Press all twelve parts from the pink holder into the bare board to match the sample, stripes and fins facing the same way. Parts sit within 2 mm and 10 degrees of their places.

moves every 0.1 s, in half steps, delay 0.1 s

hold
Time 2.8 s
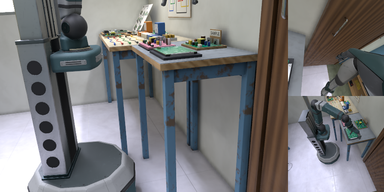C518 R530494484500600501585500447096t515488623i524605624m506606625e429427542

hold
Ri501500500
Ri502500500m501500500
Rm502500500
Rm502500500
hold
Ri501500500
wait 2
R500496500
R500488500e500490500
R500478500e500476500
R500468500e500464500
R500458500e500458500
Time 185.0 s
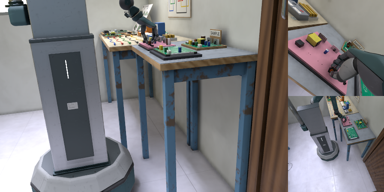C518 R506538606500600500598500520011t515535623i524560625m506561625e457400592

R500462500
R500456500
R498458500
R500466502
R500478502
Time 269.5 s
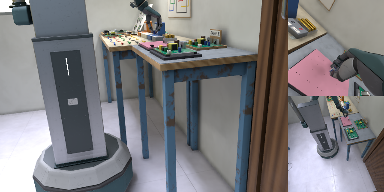C518 R514527622500600500598500519004t515536623i524557625m506555624e448395604

B467500500
B458500500
B450500500
B443500500
B437500499
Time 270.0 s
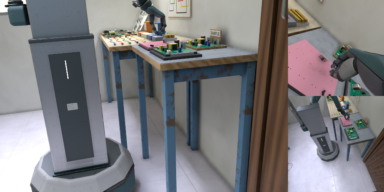C518 R519527599500600500598500519004t515536623i524557625m506555624e454395582

B433500499
B430500500
B428500500
B427500500
B429500499
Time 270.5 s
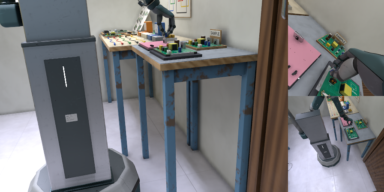C518 R528527564500600500598500519004t515536623i524557625m506555624e462395547

B432500500
B435500500
B440500500
R500500500 B446500499
B455500499
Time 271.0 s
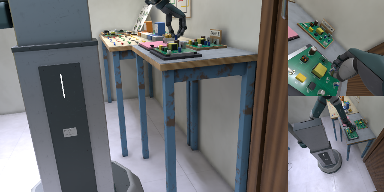C518 R535527531500600500598500519004t515536623i524557625m506555624e470395515

B463500500
B472500500
B481500500
Rt499508498m500497499 B491500500
hold
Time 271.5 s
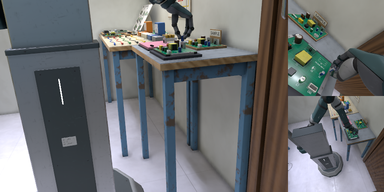C518 R538527518500600500598500519004t515536624i524557625m506555625e473395502

hold
hold
hold
R495500513500498500500
R490500529500494498500
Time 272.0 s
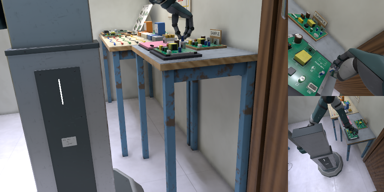C518 R538527520500600500598500520004t514537624i524557625m506555625e473395502

R485500542500492498500
R483500550502490498500
R484508548502490498500
R486516538502492498500
R492528521
